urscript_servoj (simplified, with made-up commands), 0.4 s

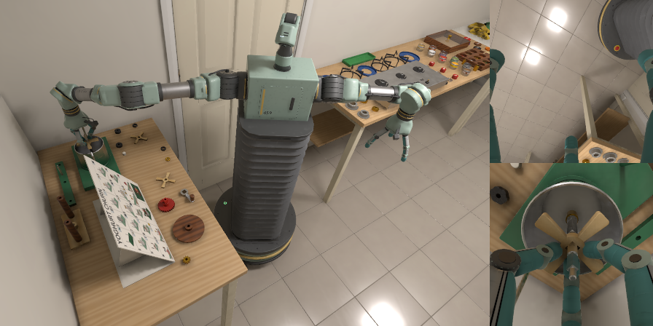R joints 105 63 100 47 41 94 93, 126 -825 151, 0 1 -100, 67 -74 0, 15, tips 0 -19 146, 19 11 146, -4 2 145. L joints 134 97 -102 133 -137 156 -115, 241 440 287, 1 0 -100, 0 -100 0, 142, tips 0 82 147, 71 -41 147, -71 -41 147. Torso joints 431. Base. Camera 1122 -224 1113, -68 7 -73, 3 100 7
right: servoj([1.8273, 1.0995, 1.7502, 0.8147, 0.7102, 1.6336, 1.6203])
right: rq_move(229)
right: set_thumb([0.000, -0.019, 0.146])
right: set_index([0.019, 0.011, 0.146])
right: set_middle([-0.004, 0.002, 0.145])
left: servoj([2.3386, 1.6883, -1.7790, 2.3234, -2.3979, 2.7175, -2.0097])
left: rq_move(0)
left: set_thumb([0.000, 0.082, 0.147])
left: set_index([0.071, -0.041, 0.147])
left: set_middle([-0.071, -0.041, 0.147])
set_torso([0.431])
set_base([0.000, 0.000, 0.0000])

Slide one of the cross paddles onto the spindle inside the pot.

right: servoj([1.7784, 1.1075, 1.8108, 0.8112, 0.7284, 1.5970, 1.6362])
right: rq_move(255)
right: set_thumb([0.000, -0.008, 0.140])
right: set_index([0.003, 0.001, 0.138])
right: set_middle([0.008, -0.003, 0.137])
set_base([0.000, 0.000, 0.0001])
